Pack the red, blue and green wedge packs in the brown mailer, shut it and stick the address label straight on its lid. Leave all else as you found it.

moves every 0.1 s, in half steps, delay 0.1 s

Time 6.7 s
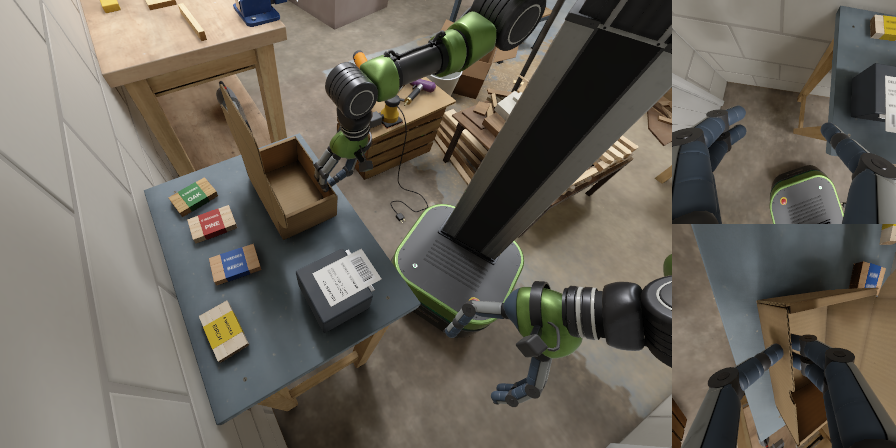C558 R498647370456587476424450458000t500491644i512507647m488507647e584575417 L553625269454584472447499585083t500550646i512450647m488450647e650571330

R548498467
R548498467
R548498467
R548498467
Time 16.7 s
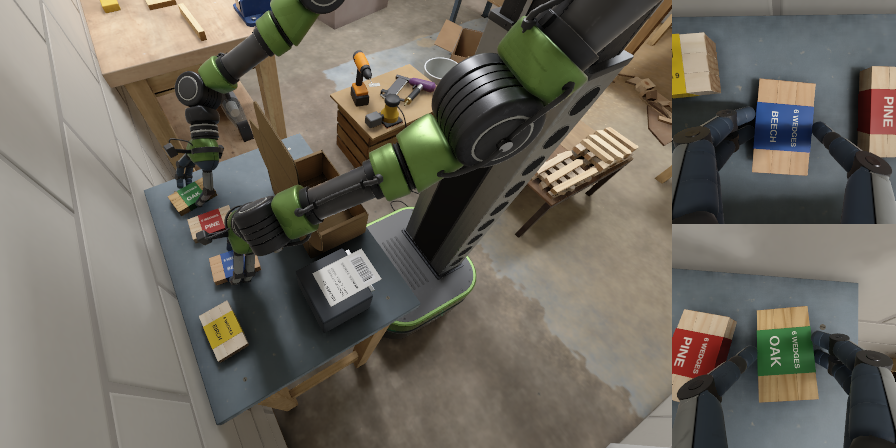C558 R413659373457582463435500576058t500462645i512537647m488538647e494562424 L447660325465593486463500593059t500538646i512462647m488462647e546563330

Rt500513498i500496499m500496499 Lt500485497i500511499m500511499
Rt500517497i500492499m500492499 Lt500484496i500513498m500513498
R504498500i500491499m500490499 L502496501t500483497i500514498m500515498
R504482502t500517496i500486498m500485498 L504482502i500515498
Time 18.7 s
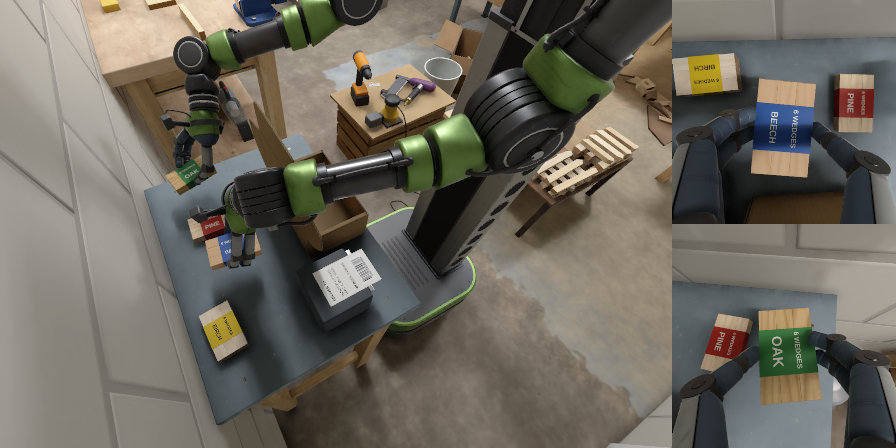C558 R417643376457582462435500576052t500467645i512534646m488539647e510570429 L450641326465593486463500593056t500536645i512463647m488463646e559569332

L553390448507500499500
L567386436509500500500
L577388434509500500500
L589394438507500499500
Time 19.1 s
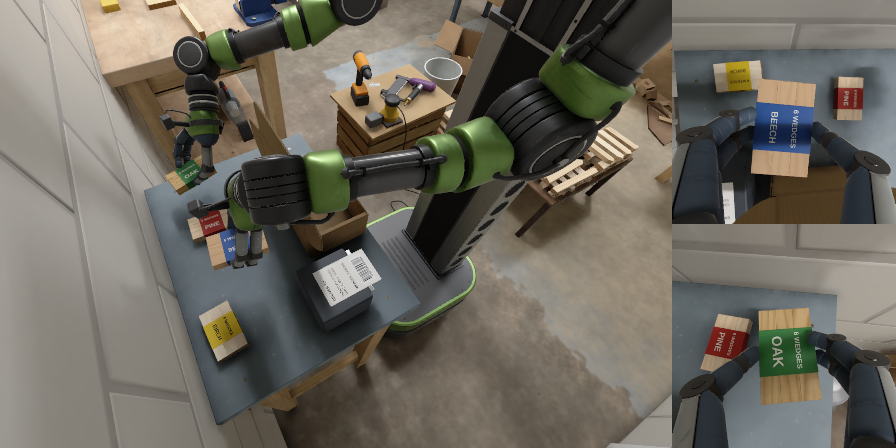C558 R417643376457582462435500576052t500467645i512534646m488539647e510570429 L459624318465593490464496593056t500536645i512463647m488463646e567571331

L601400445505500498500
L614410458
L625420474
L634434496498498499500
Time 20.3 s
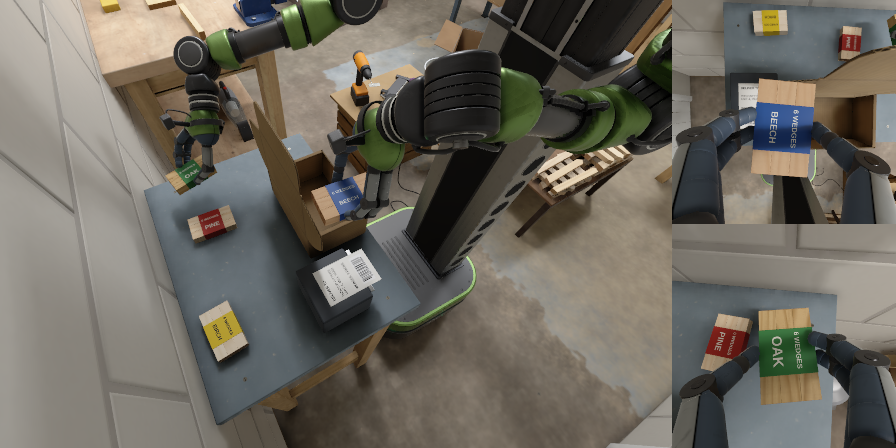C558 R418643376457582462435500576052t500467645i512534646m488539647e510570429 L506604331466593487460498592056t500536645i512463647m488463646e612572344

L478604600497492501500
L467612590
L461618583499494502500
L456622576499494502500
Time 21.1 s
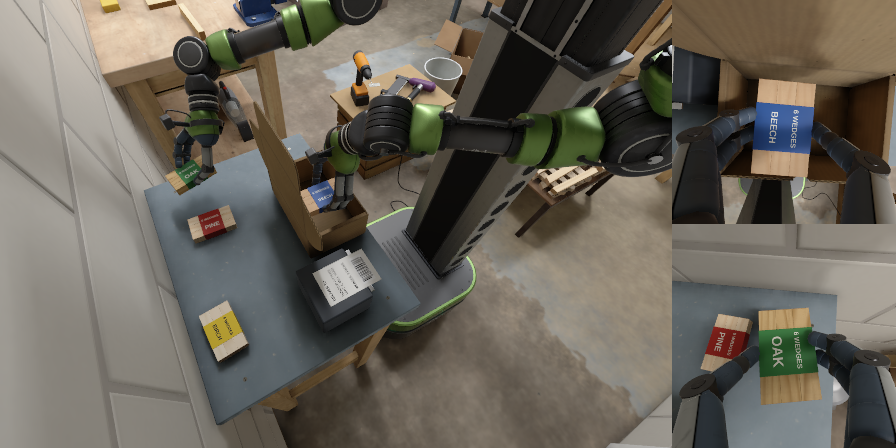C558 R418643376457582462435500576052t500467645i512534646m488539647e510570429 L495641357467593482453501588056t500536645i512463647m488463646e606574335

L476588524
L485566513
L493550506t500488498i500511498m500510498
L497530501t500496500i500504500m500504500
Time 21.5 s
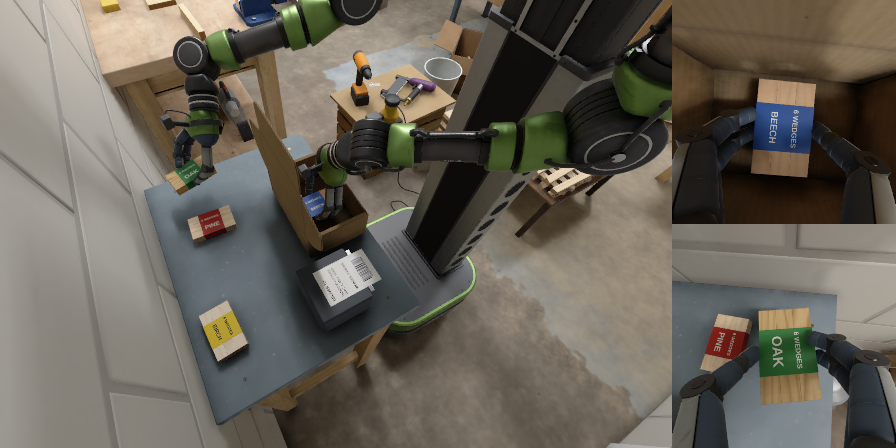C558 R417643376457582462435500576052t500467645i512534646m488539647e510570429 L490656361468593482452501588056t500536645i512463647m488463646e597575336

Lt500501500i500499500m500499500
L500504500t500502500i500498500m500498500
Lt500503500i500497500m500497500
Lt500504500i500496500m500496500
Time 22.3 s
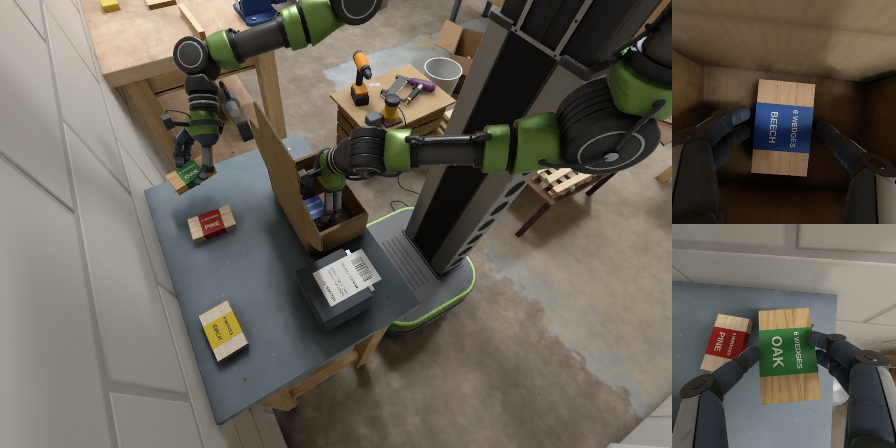C558 R417643376457582462435500576052t500467645i512534646m488539647e510570429 L490659362467593482452500588074t500546645i512455647m488455647e594575337

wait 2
R513468495501502498500 L509472500499500502500
R526436488502504496500 L515444496t500495500i500504500m500504500
R544402472501508494500 L525410485498502504500t500494500i500505500m500505500
R556384460502512492500 L534392470496504505500i500505500m500505500
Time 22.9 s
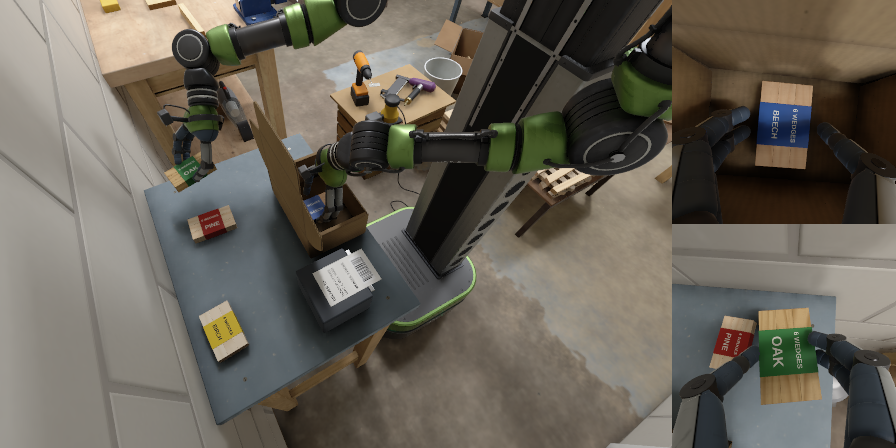C558 R419638375458583463436501577052t500467645i512534646m488539647e513570429 L491654361467593482452500588071t500544645i512456647m488456647e596575336

R564376448502514490500 L542384449495508506500t500499500i500501500m500501500
R566374443502514490500 L545388433494510508500t500494500i500504500m500504500
R568374439503514488500 L545394417492512507500t500498500i500503500m500503500
R571376438503514488500 L540402409491512509500t500494500i500505500m500505500
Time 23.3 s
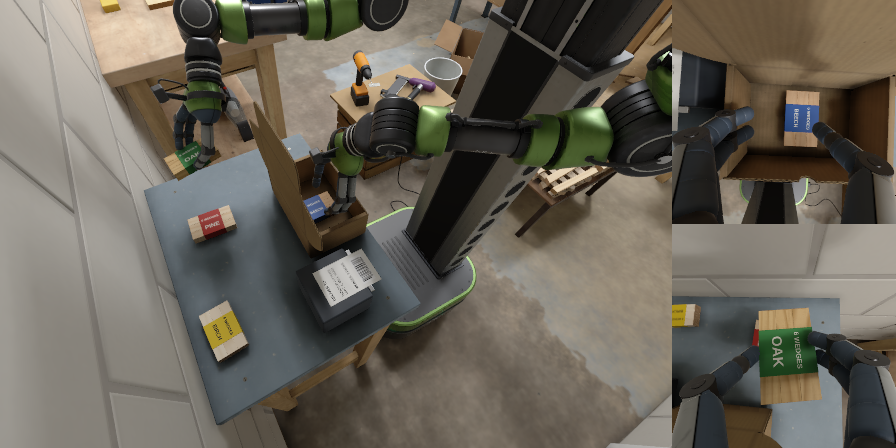C558 R429618367459585468442503581052t500467645i512534646m488539647e522573429 L497636353463591481456501590062t500539645i512460647m488460647e608573335

R576378441503516488500 L536404404489512508500t500501500i500501500m500501500
R582380443505516489500 L529406401489514510500
R589384451508514488500 L516406399490516513500
R598390460510512489500 L501406399491518514500i500499500
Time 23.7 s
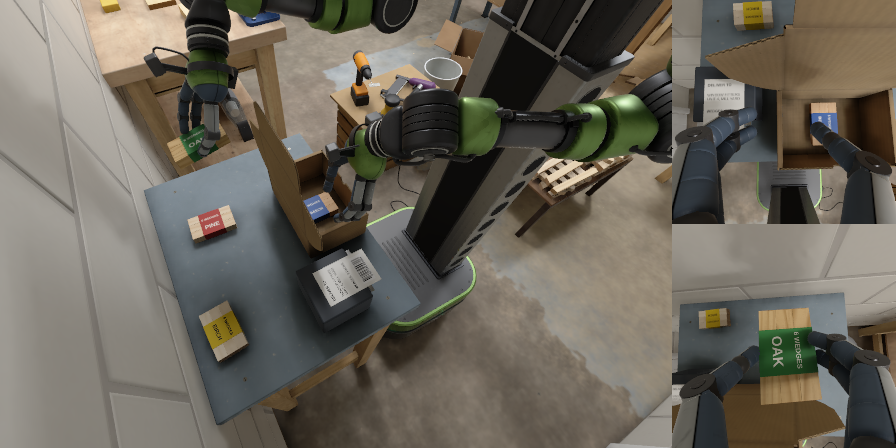C558 R441599358462589474449504586052t500467645i512534646m488539647e526573428 L502621338457588479462503593059t500539645i512462647m488462647e619571339

R610400472510512489500 L480410400494520517500
R619412485511510490500 L459416404496524522500
R629426498511508490500 L436430406498526528500
R637440509511506490500 L418444411499526530500
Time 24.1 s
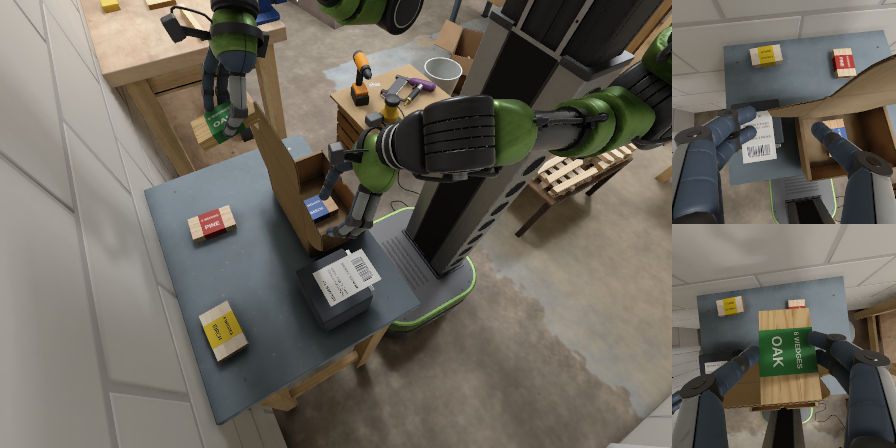C558 R459583354466592481455501589052t500467645i512534646m488539647e528574427 L499607322446582483473502596060t500539645i512462647m488462647e615571346

R643460520511504490500 L403464415502526534500
R642484527 L391480421501524536500
R632516529506500496500 L387498425501520536500
R614550529502498501500 L386508432501518536500
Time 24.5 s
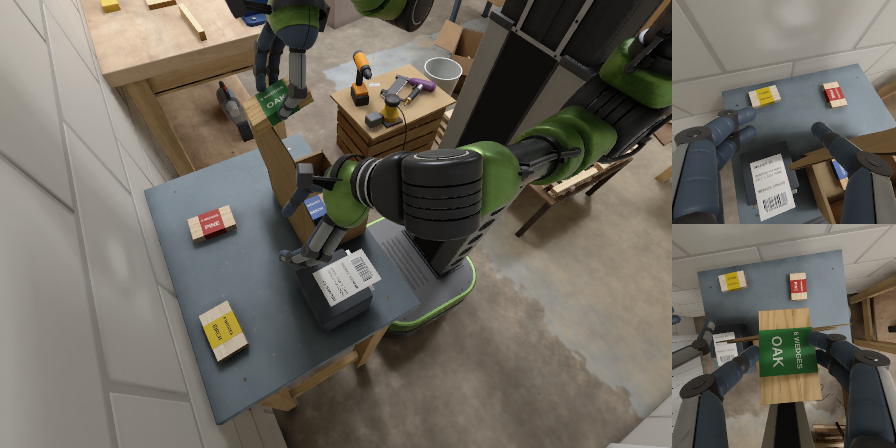C558 R481577357469594487457498590052t500467645i512534646m488539647e536575431 L482601308430571492488498599060t500539645i512462647m488462647e598574342

R589586526497498505500 L397512441501514531500
R564616523495496511500 L414514453499512526500
R540636519491496514500 L444510469499506517500
R520646514491496515500
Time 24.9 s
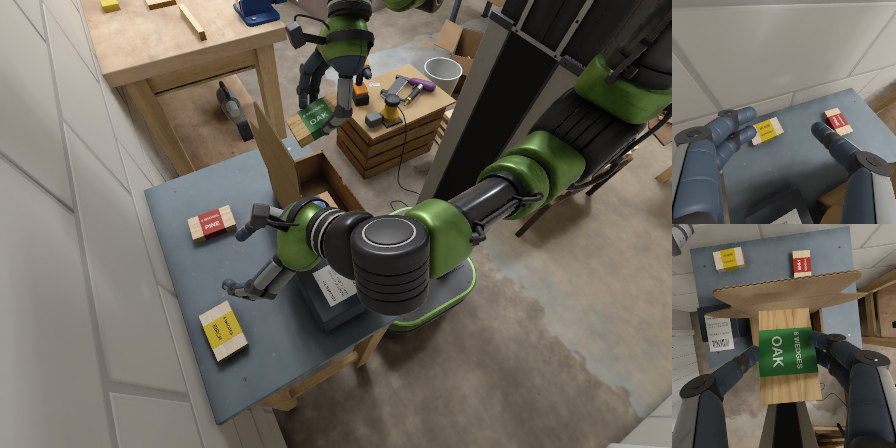C558 R495591360466593486456497590052t500467645i512534646m488539647e548574448 L466603299419558499496497600060t500539645i512462647m488462647e584574332

R507650510488496516500
R498652508488496516500
R493652506488496516500
R488652503488496516500
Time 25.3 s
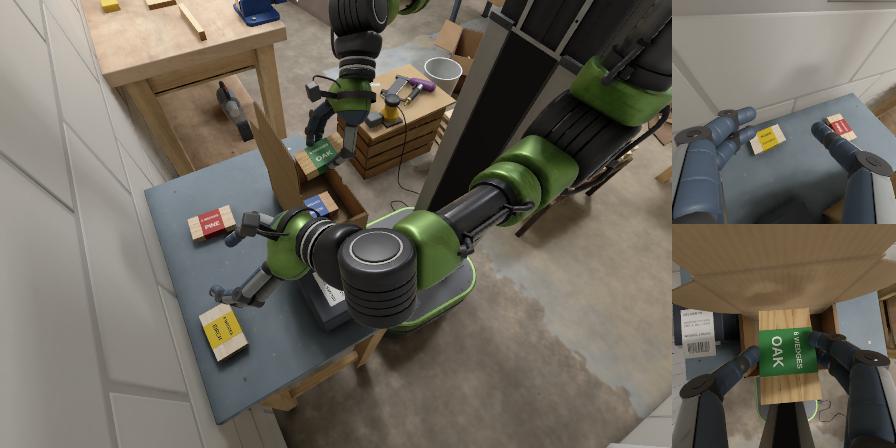C558 R496615361459589480454499589052t500467645i512534646m488539647e555570461 L464603297417556499497497600060t500539645i512462647m488462647e581574330

R484652501489496515500
R480648500491498514500
R482628500492498512500
R485604500494500508500
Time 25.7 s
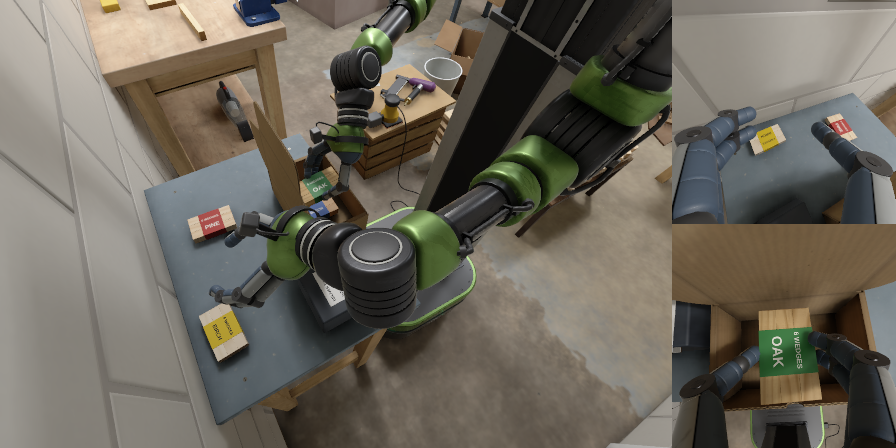C558 R493639361453584474452500588052t500467645i512534646m488539647e556570461 L464603297417556499497497600060t500539645i512462647m488462647e581574330

R489576499
R494556499t500511498i500494499m500487498
R496532498499500502500t500504500i500498500m500495500
R498516499t500499500i500501500m500501500
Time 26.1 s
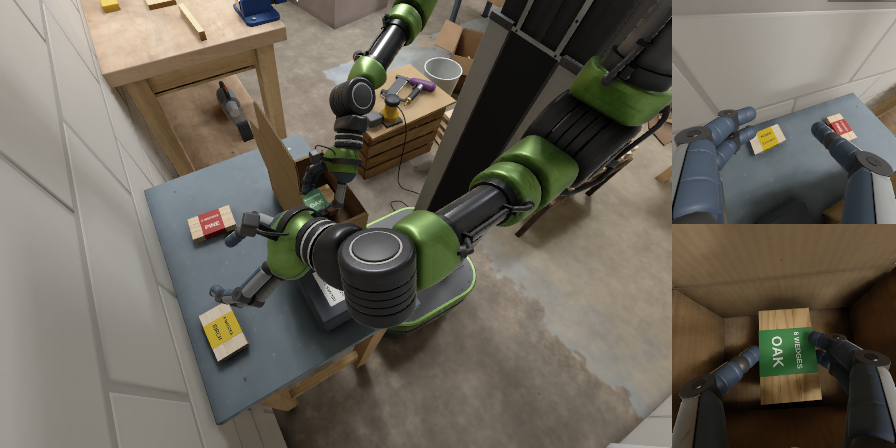C558 R491652361450582473452500588053t500467645i512534646m488539647e554571457 L464603297417556499497497600060t500539645i512462647m488462647e581574330

Rt500498500i500502500m500502500
Rt500497500i500504500m500503500
Rt500496500i500506501m500504500
Rt500489500i500513501m500509500
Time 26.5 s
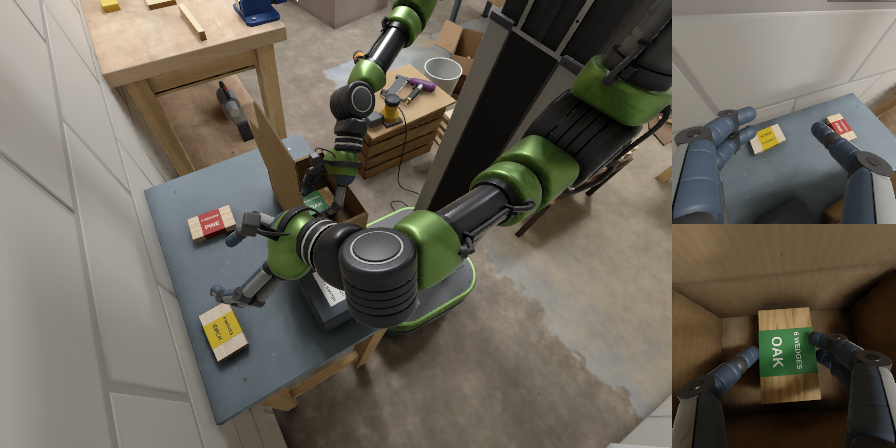C558 R490653361449582473452500588057t500464645i512535645m488542647e554571456 L464603297417556499497497600060t500539645i512462647m488462647e581574330

Ri500515501m500505500
Ri500514501m500501500
Ri500505500
Rt500499501i500498500
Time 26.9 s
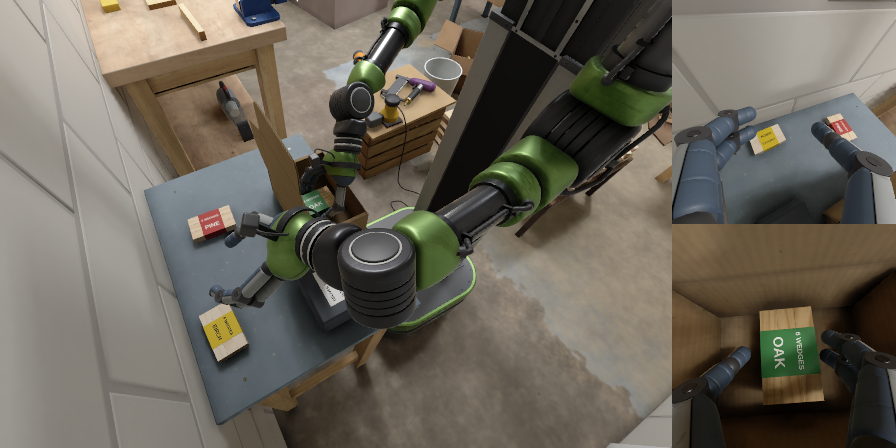C558 R490653361450582473452500588077t500454645i512550647m488547647e554571456 L464603297417556499497497600060t500539645i512462647m488462647e581574330

hold
Ri500497500
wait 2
R506472505
R511440510499500497500t500496500i500503500m500503500
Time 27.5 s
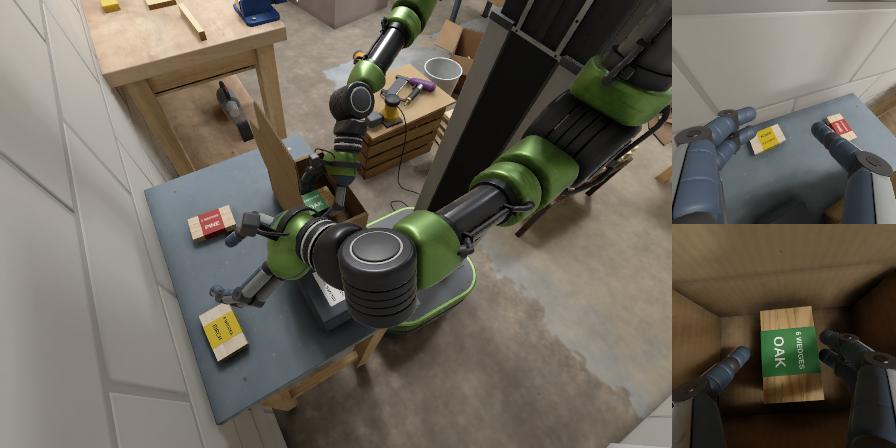C558 R490653361450582473452500588076t500453646i512547647m488546647e554571456 L464603297417556499497497600060t500539645i512462647m488462647e581574330

R511404514498500495500
R505380518495500491500
R493366521495500487500
R481360522494498484500
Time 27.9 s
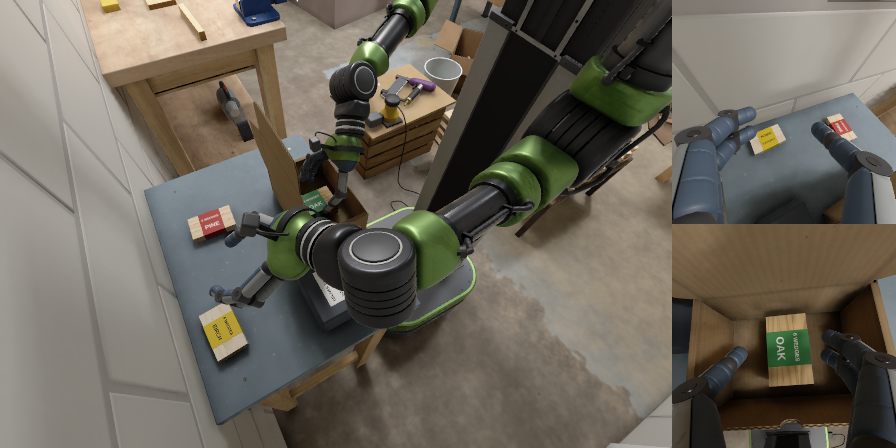C558 R492641362452583472452502588082t500450646i512549647m488549647e558569461 L464603297417556499497497600060t500539645i512462647m488462647e581574330

R469360523495498482500
R461360526496498480500
R458362529496500480500
R453364533498500481500
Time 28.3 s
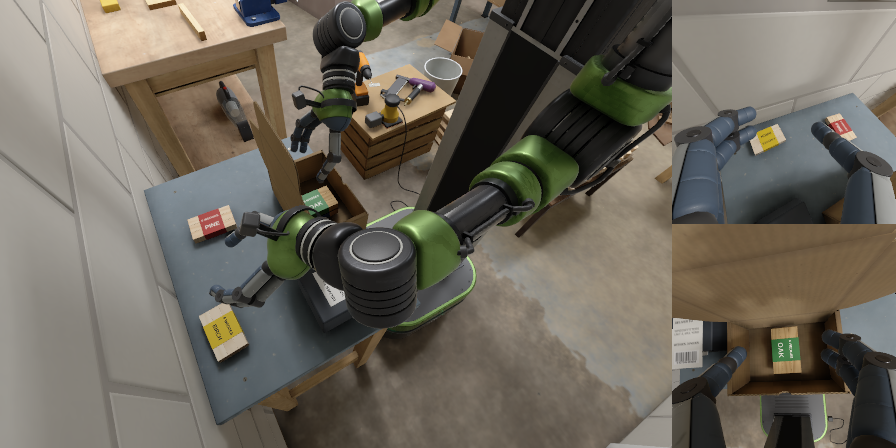C558 R488619366461586469452510587083t500449646i512549647m488549647e563569458 L464603297417556499497497600060t500539645i512462647m488462647e581574330

R449370538501500483500
R444374540503500484500
R433384539509500486500
R425400533512502488500
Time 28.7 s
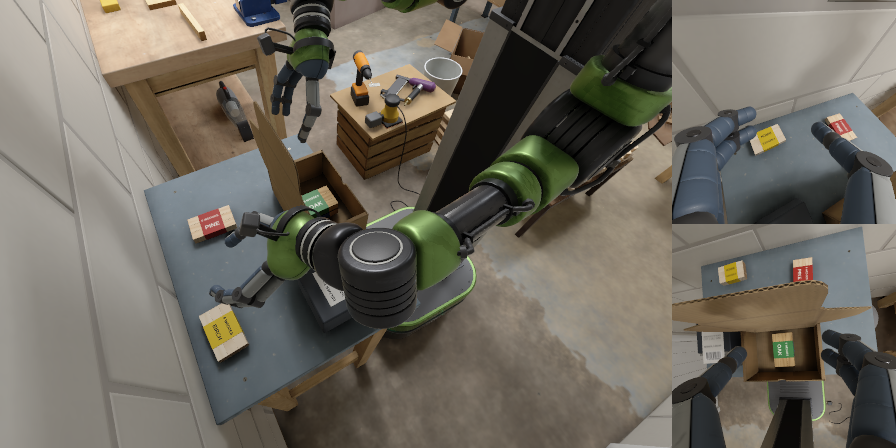C558 R480598371470590468453515587083t500449646i512549647m488549647e560572448 L464603297417556499497497600060t500539645i512462647m488462647e581574330

R412430519517504492500
R401460500519506493500
R392500481520506496500
R388532465519506498500
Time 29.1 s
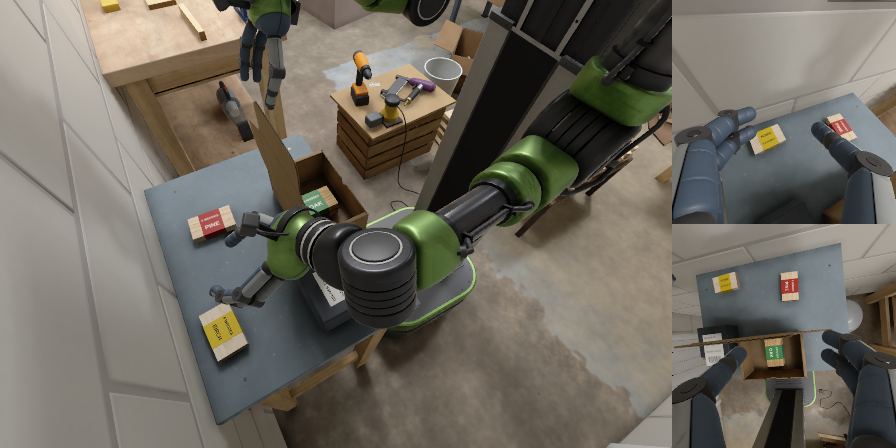C558 R466585374474593475455511589083t500449646i512549647m488549647e542575436 L464603297417556499497497600060t500539645i512462647m488462647e581574330

R396562454515506500500
R406582450512504503500
R422600450509504504500
R433612454506502507500
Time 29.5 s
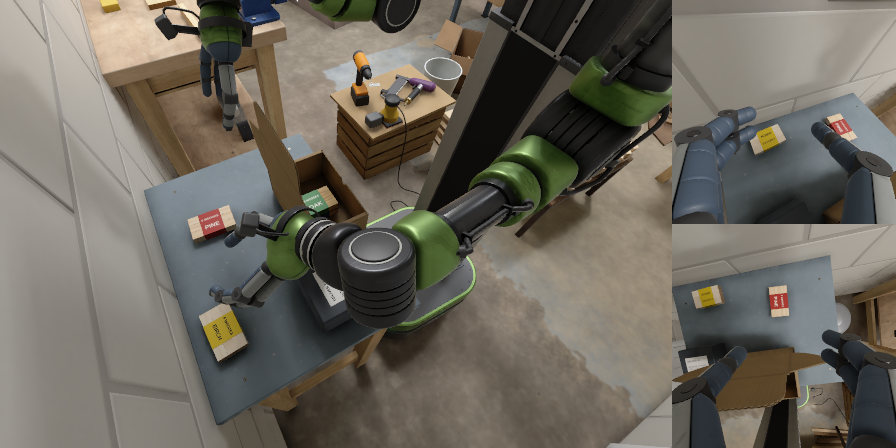C558 R449593368475596485458503591083t500449646i512549647m488549647e527574429 L464603297417556499497497600060t500539645i512462647m488462647e581574330

R445624457
R456630462498500508500
R463634465498500510500
R469638468496498509500
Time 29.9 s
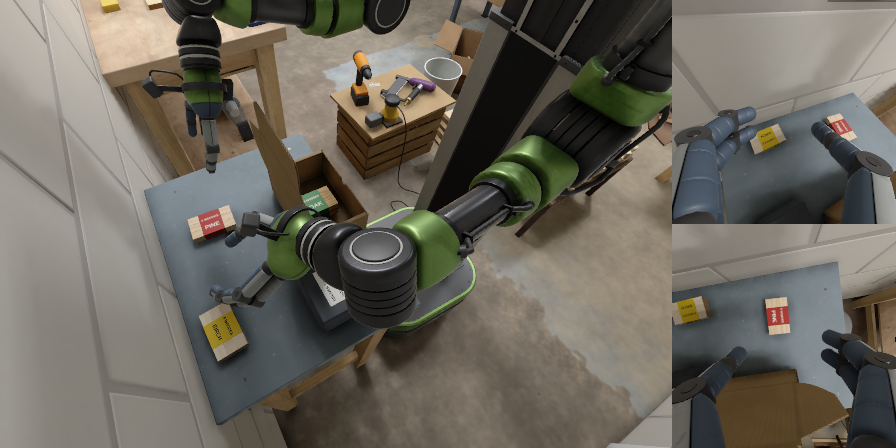C558 R439611360472595488459500591083t500449646i512549647m488549647e521572425 L464603297417556499497497600060t500539645i512462647m488462647e581574331

R474638470496498509500
R477636474496498509500
R483622479
R487600485497500507500
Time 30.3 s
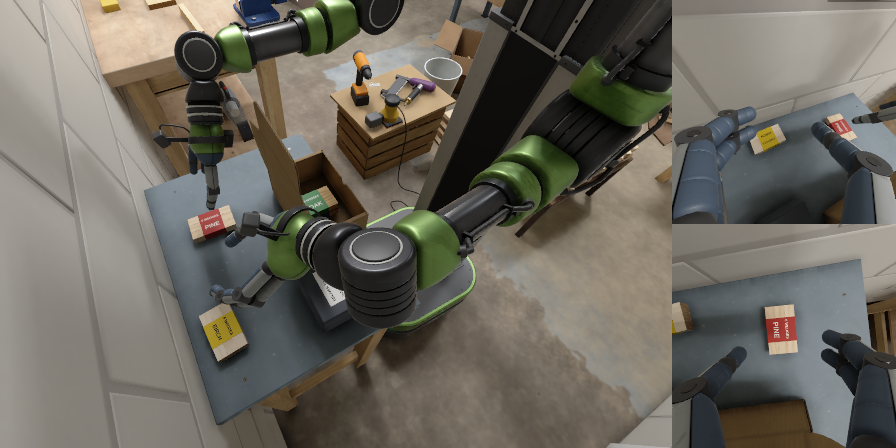C558 R433633355469594486458500591083t500449646i512549647m488549647e518571422 L464603297417556499497497600060t500539645i512462647m488462647e581574331

R494564493
hold
hold
hold
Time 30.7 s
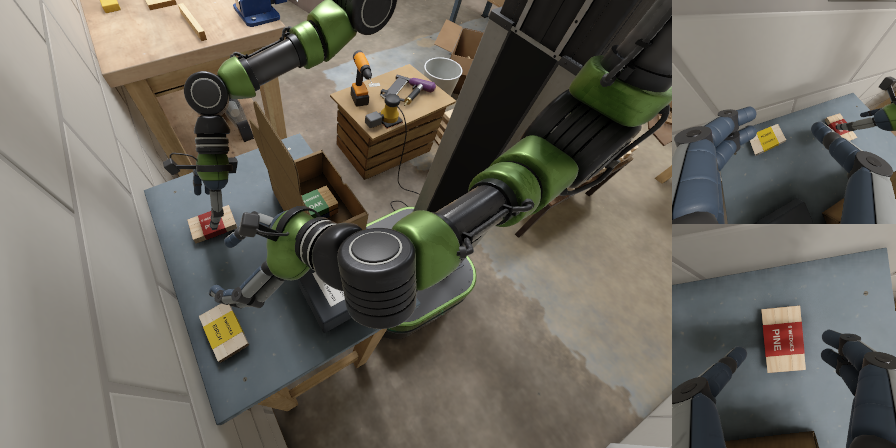C558 R431646353466593485458500591083t500449646i512549647m488549647e514570420 L464603297417556499497497600060t500539645i512462647m488462647e581574331

hold
R502500501
R500512500t500504500i500496500m500496500
R496530498
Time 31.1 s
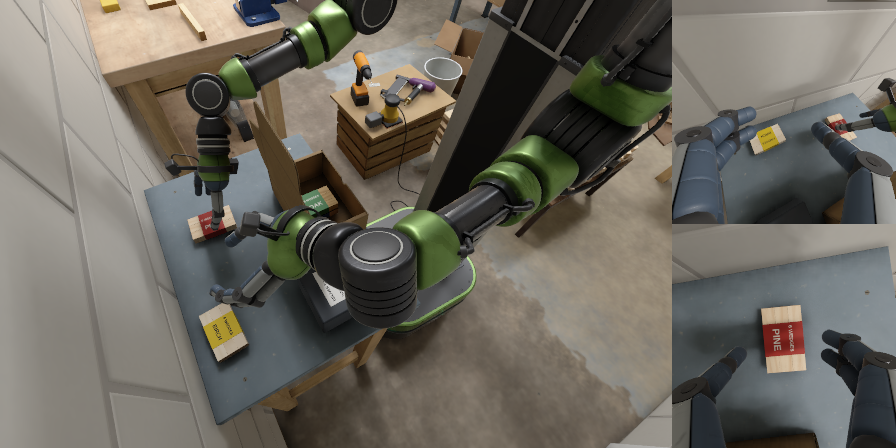C558 R431646353466593484458500591083t500449646i512549647m488549647e514570420 L464603297417556499497497600060t500539645i512462647m488462647e581574331

R492548498t500501500i500499500m500499500
R492554498t500506500i500494500m500495500
R490552498t500507500i500493500m500493500
R492548498500498500500t500511500i500488500m500488500
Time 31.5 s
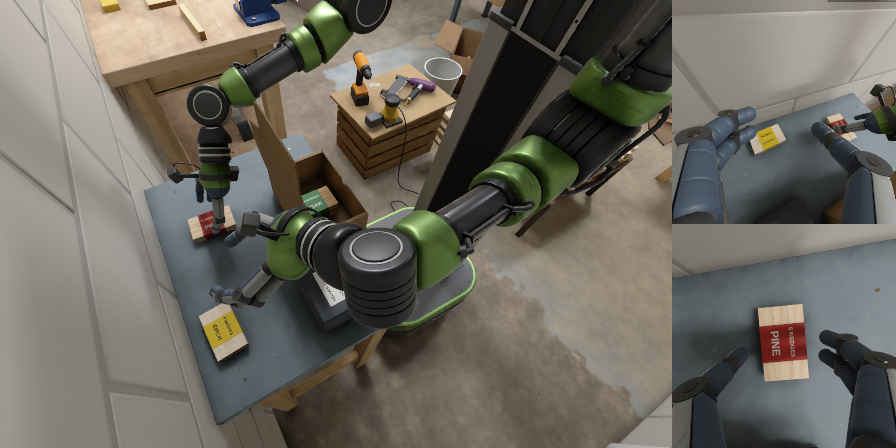C558 R430653352466593484458500591076t500453646i512546647m488546647e511569418 L464603297417556499497497600060t500539645i512462647m488462647e581574331

R495538497t500511500i500489500m500489500
Rt500506499i500496499m500496499
Rt500510498i500493499m500493499
Rt500516496i500488498m500488498
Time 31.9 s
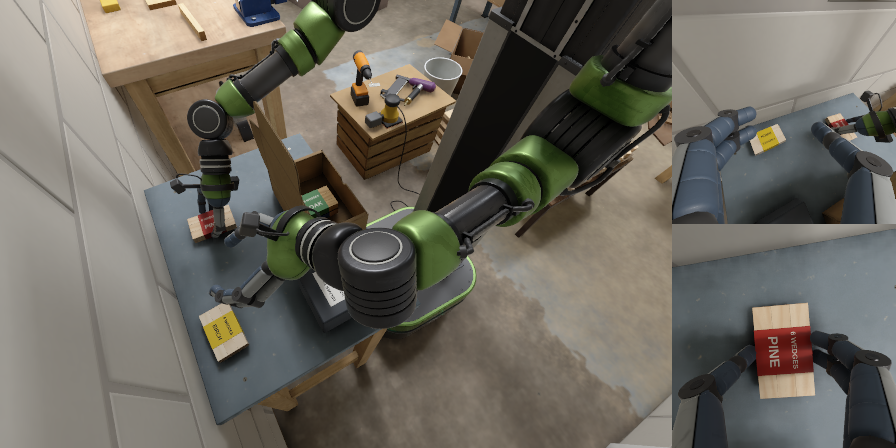C558 R429659352466593484457500590058t500462646i512537647m488537647e506566415 L464603297417556499497497600060t500539645i512462647m488462647e581574331

hold
Rt500517497i500485498m500485498
R504492502t500516497
R504474502
R507450503
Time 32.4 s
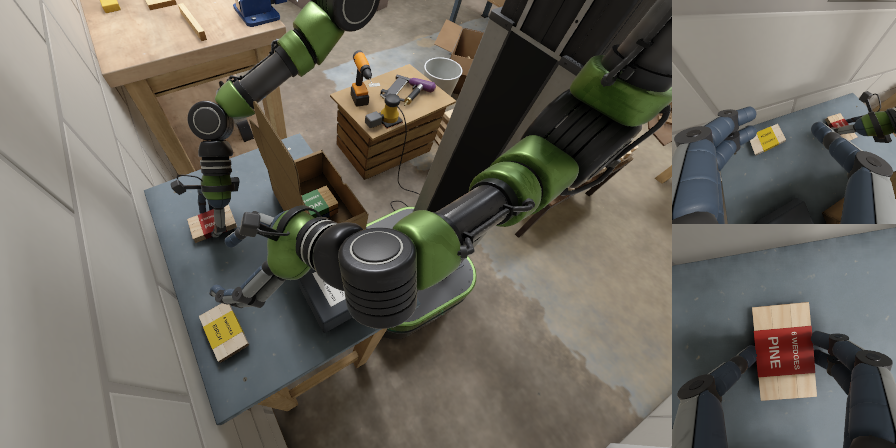C558 R429660352466593484457499590055t500464645i512537646m488537646e506566415 L464603297417556499497497600060t500539645i512462647m488462647e581574331

R511426505
R515418509
R518420508
R516438508
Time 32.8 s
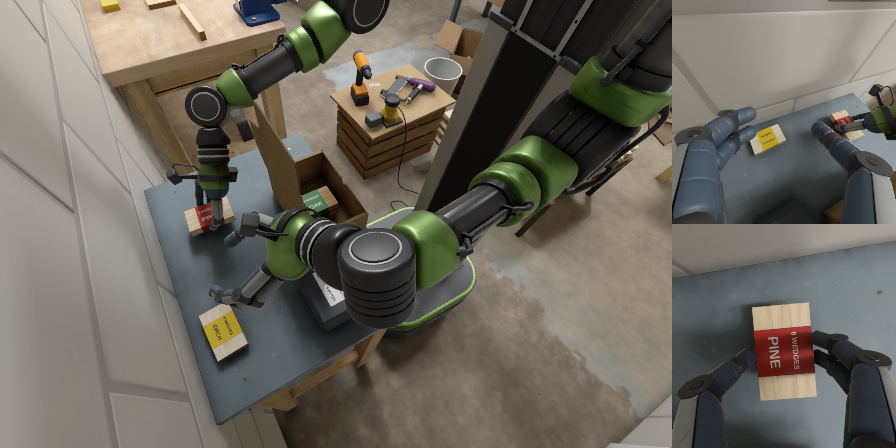C558 R430651352466593484457500590055t500464645i512536646m488536647e512569419 L464603297417556499497497600060t500539645i512462647m488462647e581574331

hold
hold
R502494501
hold
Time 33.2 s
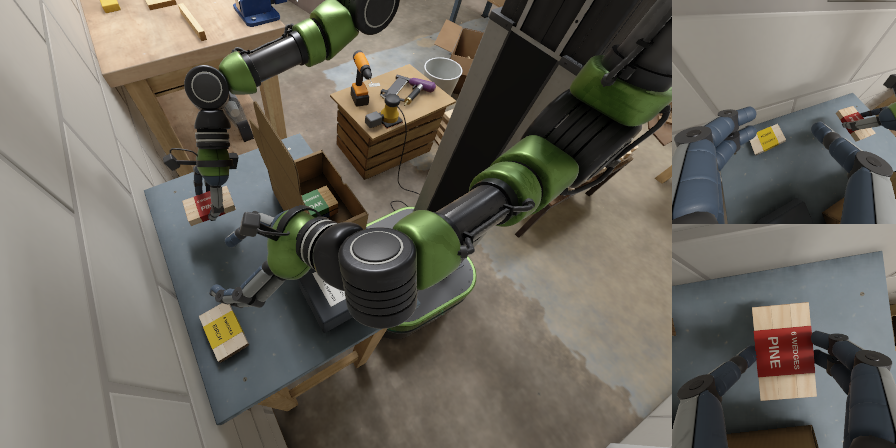C558 R432643353466593484457500590055t500464645i512536646m488536647e516571421 L464603297417556499497497600060t500539645i512462647m488462647e581574331

hold
R512466503499500497500
R522434501
R534398498498498495500
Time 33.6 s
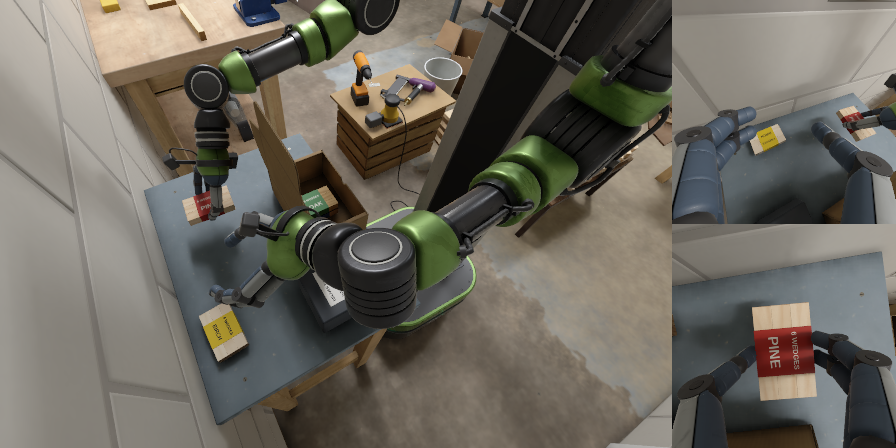C558 R432642353467593484457500590055t500464645i512536647m488536647e516571421 L464603297417556499497497600060t500539645i512462647m488462647e581574331

R545380494497496492500
R551368491498494490500
R554364488499492488500 L502498501
R558364485499492488500
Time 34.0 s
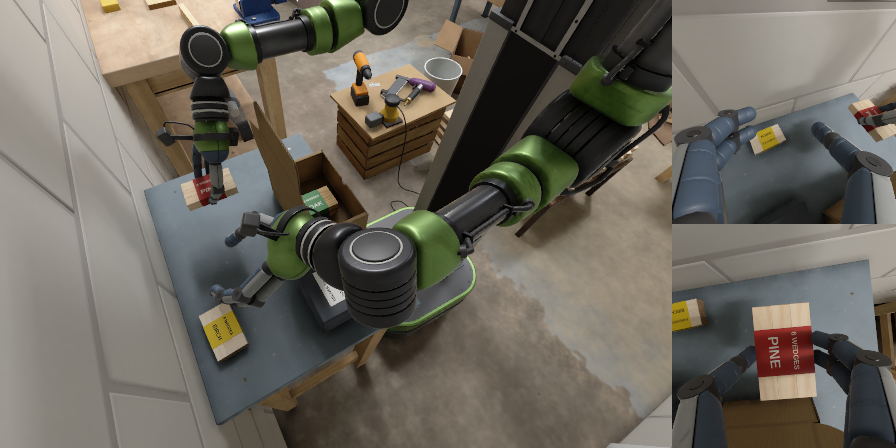C558 R438625353470594482456503590055t500464645i512536647m488536647e521572424 L464603297417556499497497600060t500539645i512462647m488462647e581574331

R560366484499492488500
R567368480501492489500
R570370477502492492500
R581376478503492495500
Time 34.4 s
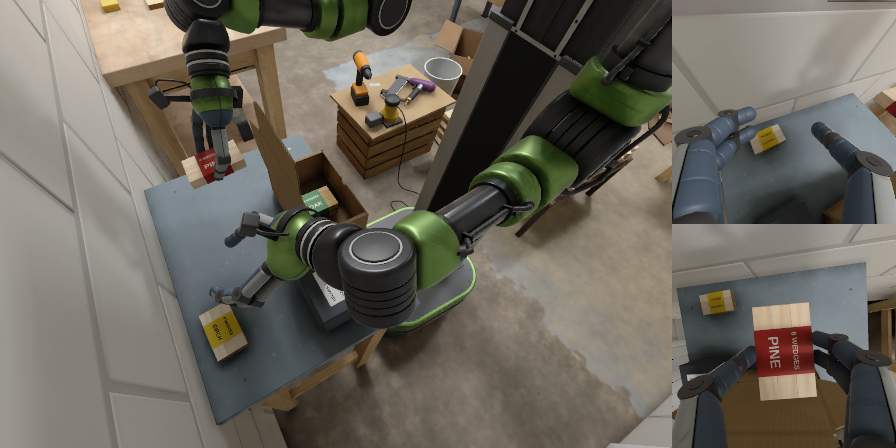C558 R448603350476595481452506588055t500464645i512536647m488536647e522572423 L464603297417556499497497600060t500539645i512462647m488462647e581574330

R590384482504492495500
R605404496505492498500
R617424515506494501500
R624452536505496503500
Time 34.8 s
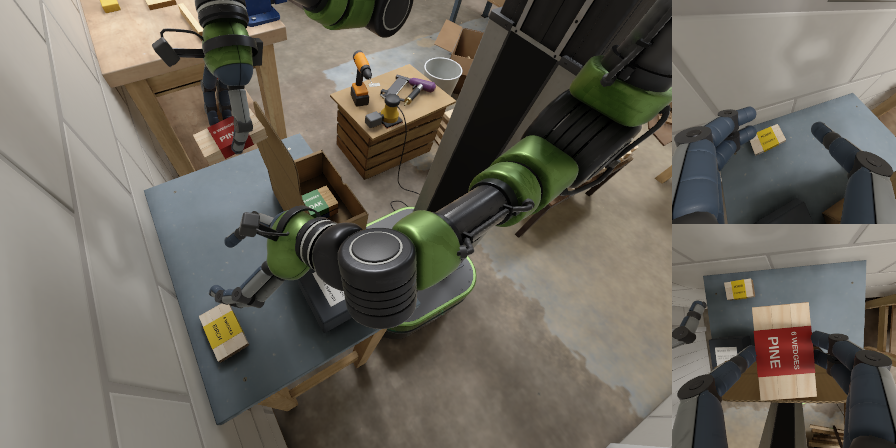C558 R461585347479596482448505586055t500464645i512536647m488536647e523572421 L464603297417556499497497600060t500539645i512462647m488462647e581574331

R629476556505498503500
R624506569505500503500
R617534575505502504500
R600564569504504506500
